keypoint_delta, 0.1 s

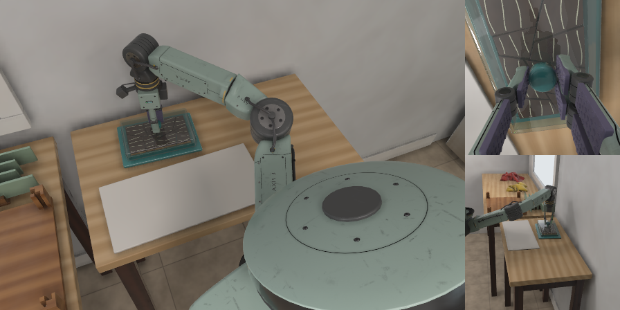R -210 810 774, 0 100 0, -13 0 99, 28. Base. Camera 888, 1 78 63, 100 -2 0

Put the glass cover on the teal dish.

R500501500503500479497500521 B500500500
